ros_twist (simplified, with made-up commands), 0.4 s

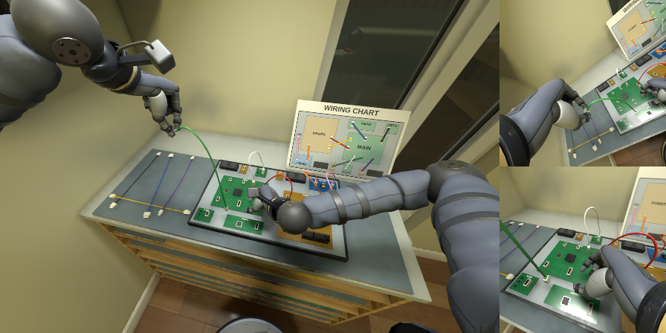R 472 -47 99, 20 54 -82, 94 -33 1, 14, tips 15 26 125, 15 68 125, 6 43 74, -10 40 66, -21 39 59. L 500 118 388, 0 0 -100, -94 34 0, 2, tips 15 -34 124, 16 -57 127, 6 -45 63, -10 -43 56, -22 -42 51. Base. Camera 130 -9 626, 70 -8 -71, -11 -99 0

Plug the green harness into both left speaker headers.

right_twist: {linear: {x: -0.008, y: 0.069, z: 0.023}, angular: {x: -0.49, y: 0.10, z: 0.22}}
right_gripper: {position: 0.014}
right_thumb: {thumb_x: 0.000, thumb_y: 0.000, thumb_z: 0.000}
right_index: {index_x: 0.000, index_y: 0.000, index_z: 0.000}
right_middle: {middle_x: 0.000, middle_y: 0.000, middle_z: 0.000}
right_ring: {ring_x: 0.000, ring_y: 0.000, ring_z: 0.000}
right_little: {little_x: 0.000, little_y: 0.000, little_z: 0.000}
left_twist: {linear: {x: 0.000, y: 0.000, z: 0.000}, angular: {x: 0.00, y: 0.00, z: 0.00}}
left_gripper: {position: 0.000}
left_thumb: {thumb_x: 0.002, thumb_y: -0.002, thumb_z: -0.001}
left_index: {index_x: -0.001, index_y: -0.003, index_z: 0.000}
left_middle: {middle_x: 0.000, middle_y: 0.000, middle_z: 0.000}
left_ring: {ring_x: 0.000, ring_y: 0.000, ring_z: 0.000}
left_little: {little_x: 0.000, little_y: 0.000, little_z: 0.000}
cmd_vel: {linear: {x: 0.000, y: 0.000}, angular: {z: 0.000}}
